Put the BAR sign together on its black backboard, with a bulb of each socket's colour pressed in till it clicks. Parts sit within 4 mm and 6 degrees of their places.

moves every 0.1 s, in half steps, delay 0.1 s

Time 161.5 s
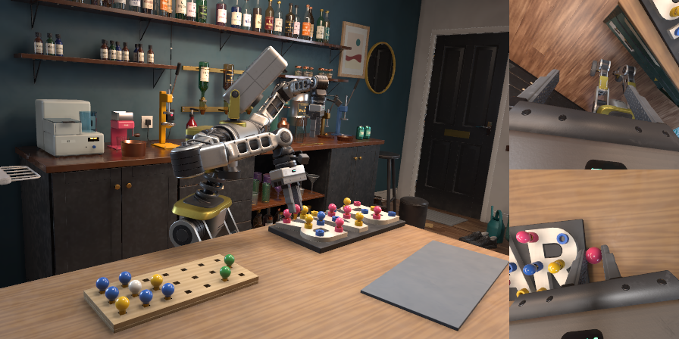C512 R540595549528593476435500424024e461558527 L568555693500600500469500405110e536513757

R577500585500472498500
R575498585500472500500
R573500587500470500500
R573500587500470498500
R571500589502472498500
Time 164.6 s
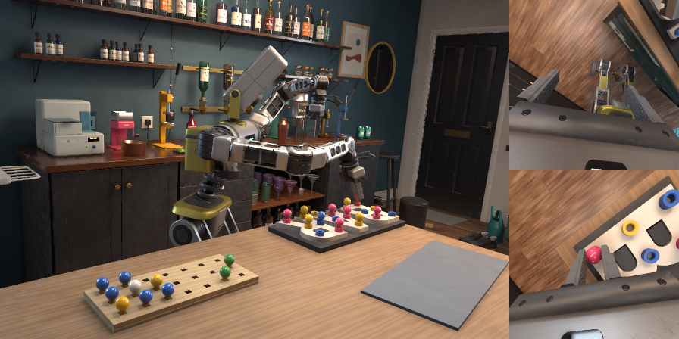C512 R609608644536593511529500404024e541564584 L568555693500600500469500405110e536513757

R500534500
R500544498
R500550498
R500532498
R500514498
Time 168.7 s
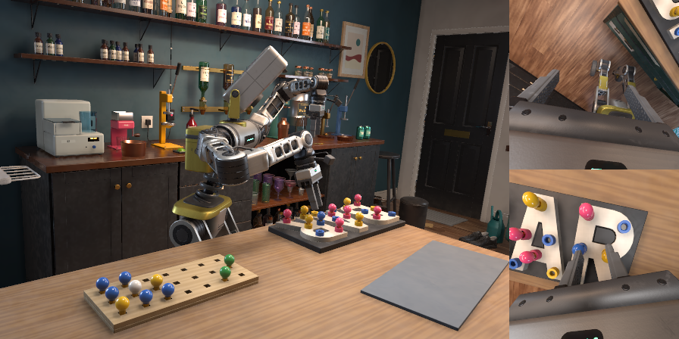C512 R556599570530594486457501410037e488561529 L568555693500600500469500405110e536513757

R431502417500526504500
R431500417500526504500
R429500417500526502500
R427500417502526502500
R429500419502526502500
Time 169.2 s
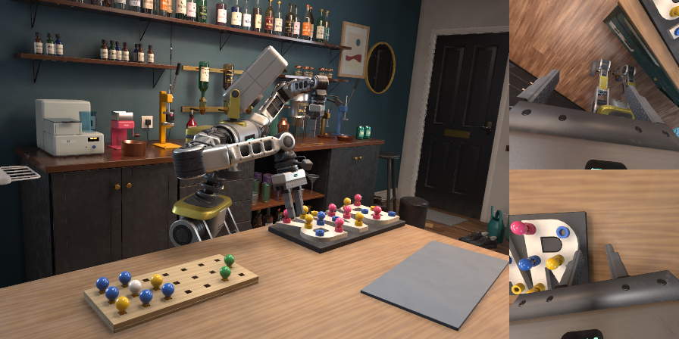C512 R537599547524595480436500423037e459558527 L569555693500600500469500405110e536513757

R429500419500526502500
R427500419500526500500e417488529
R427500419500526500500
R427500421502526502500
R425500421502526502500
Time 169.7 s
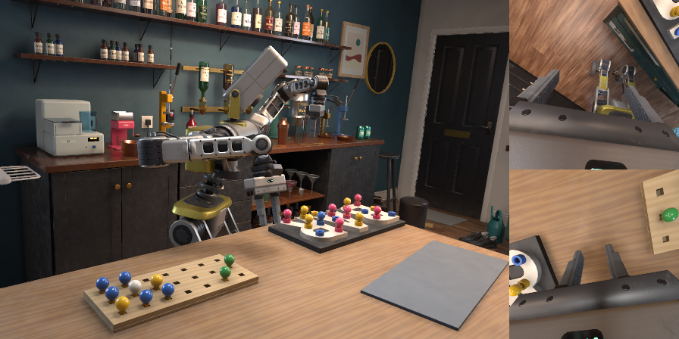C512 R517599525518595476419501441037e435554534 L568555693500600500469500405110e536513757

R425500421500526502500
R423500423500526502500
R423500423500526502500e465498525
R423500423500526500500
R423500423502526500500
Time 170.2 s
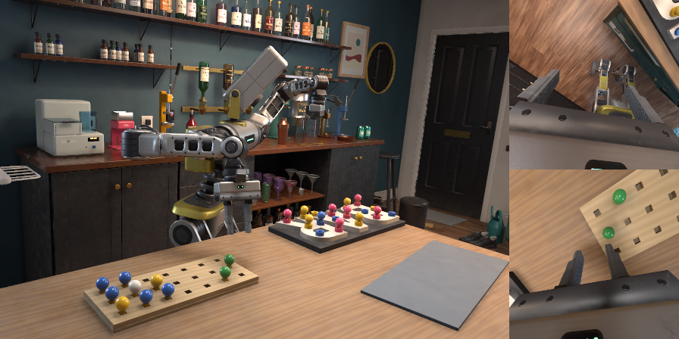C512 R496599503511596474407500463037e422551542 L568555693500600500469500405110e536513757

R423500425502526502500
R423500425500526502500
R421500425500526500500e498502502
R421500425500526500500e502504498
R425500429500528500500e508506492
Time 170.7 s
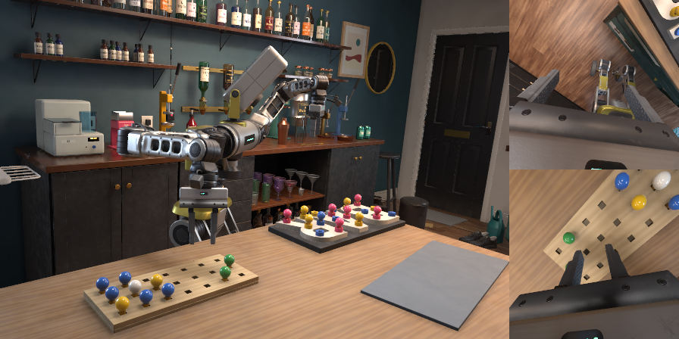C512 R475599482504596473401500487037e419550545 L568555693500600500469500405110e536513757

R431504435502532502500
R440510442502526502500
R448518452500514500500
R465522467498504500500
R483524485
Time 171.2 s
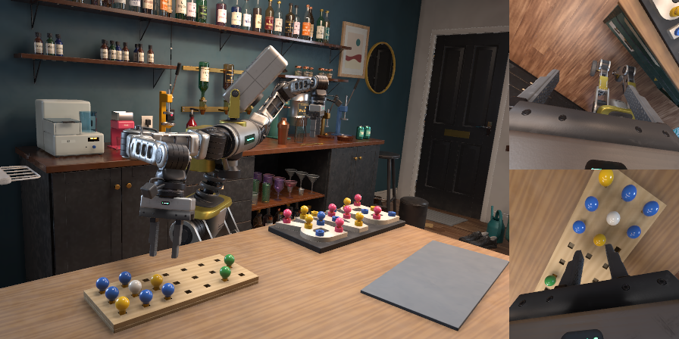C512 R457601466498597475400500510037e423551542 L569555693500600500469500405110e536513757

R498520496
hold
hold
hold
R500512498
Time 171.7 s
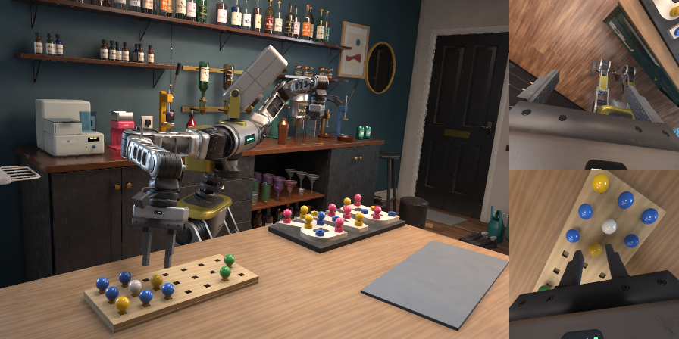C512 R455605464497597474400500510037e423552542 L568555693500600500469500405110e536513757

R500528498
R500540500
R502542500
R502532500
R500522500e500510500
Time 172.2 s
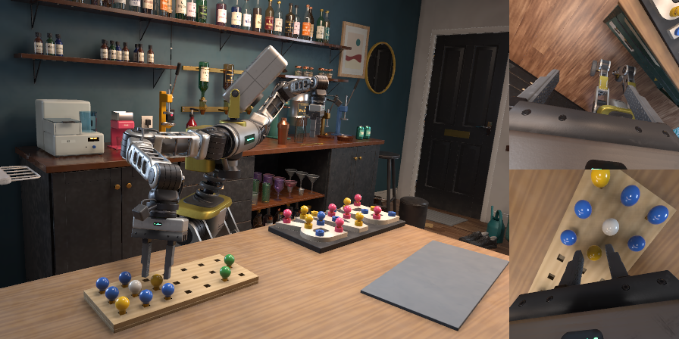C512 R455613463497597474400500510037e423552542 L568555693500600500469500405110e536513757

hold
R500502500
hold
R500500500500502500479
hold
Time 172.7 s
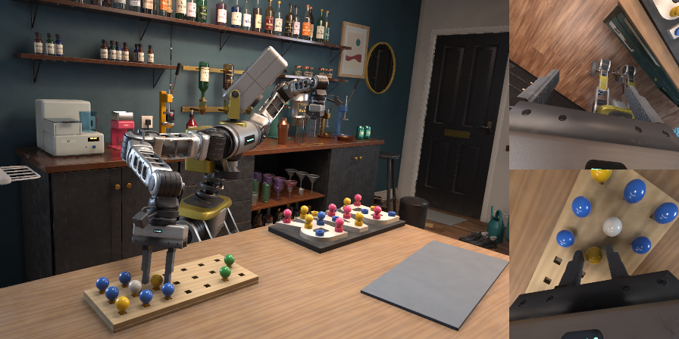C512 R455615463497597474400500510037e424553541 L568555693500600500469500405110e536513757

R500500500500500500500
hold
R500498500
R500486500
R500470500
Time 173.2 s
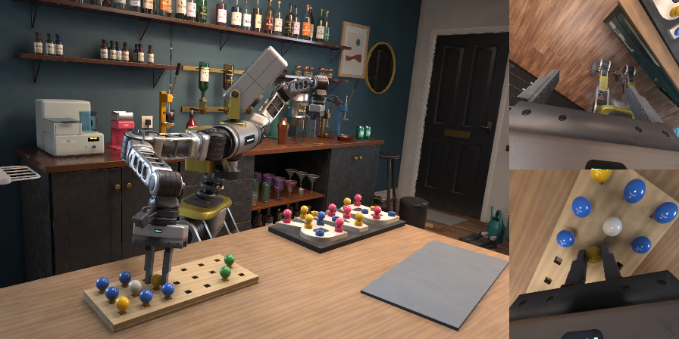C512 R455615463497597474401500510025e424553541 L568555693500600500469500405110e536513757

R502448502
R506432508
R523430523500494500500
R542438540500488500500
R558458556500478500500e486500511
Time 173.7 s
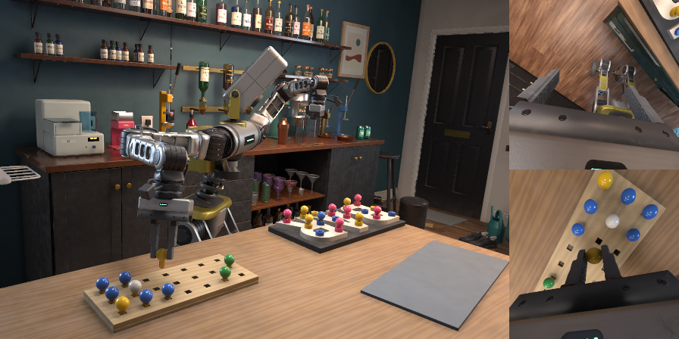C512 R458599467498596474400500507025e422551543 L568555693500600500469500405110e536513757

R567478566502470500500e486504511
R573492571502468500500e490500508
R577498575500468500500e492502506
R577502577500470500500
R575502579502470500500
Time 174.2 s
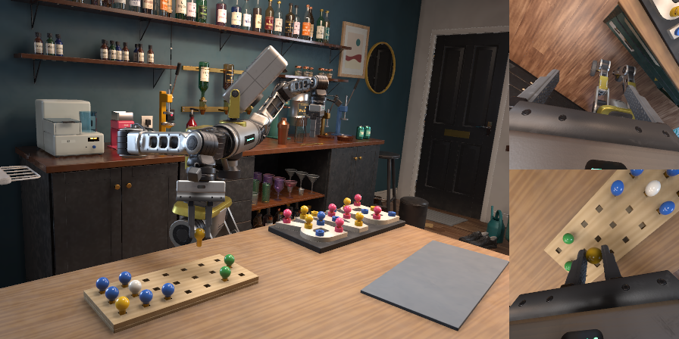C512 R477595486505596474402499480025e419551545 L568555693500600500469500405110e536513757

R575502579502470500500
R575500579502470498500
R573500581502470498500e521508483
R571500583502470500500e525510479
R571500583500468500500e535508475
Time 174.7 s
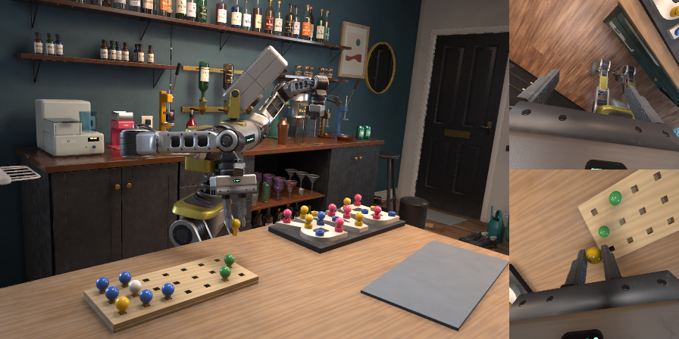C512 R497595508512597477412500453025e422551543 L568555693500600500469500405110e536513757

R571500583500470500500e537506473
R569502585500470500500e547510468
R567500586502470500500
R567500586502470500500
R565502588502470500500
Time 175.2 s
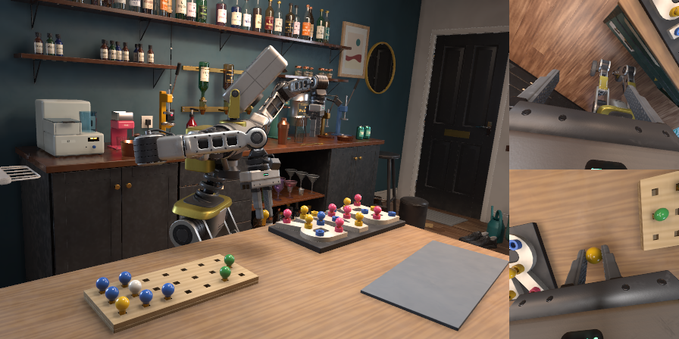C512 R516595531518597481428500430025e434553535 L568555693500600500469500405110e536513757

R565500588500470500500
R563500588500470500500
R561500590500470498500
R559500590502470498500
R560500592502470500500
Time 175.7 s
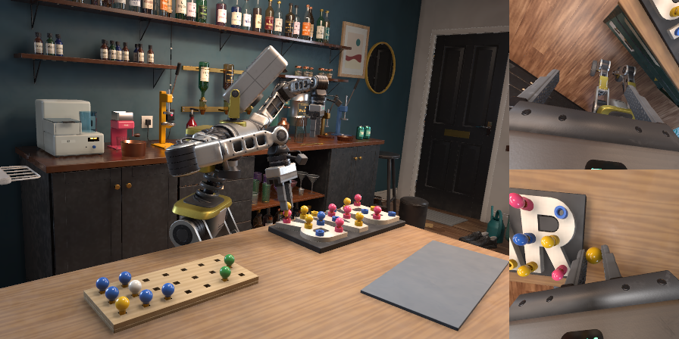C512 R534595555523597487451500413025e458557527 L568555693500600500469500405110e536513757

R560500592500470500500
R560500592500470500500e613506512
R556500594500470500500e611502522
R556500594500468500500e605504528
R554500594502468500500e600504538
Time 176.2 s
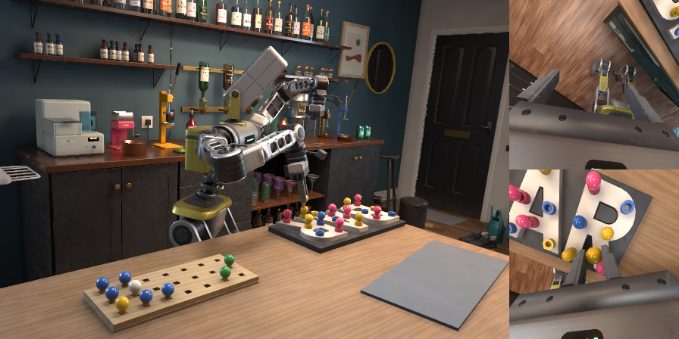C512 R549595581525597494478499403025e488560529 L568555693500600500469500405110e536513757

R547504586502468498500e584502541
R541512575500468498500
R532526559500480500500
R526536543
R515536523
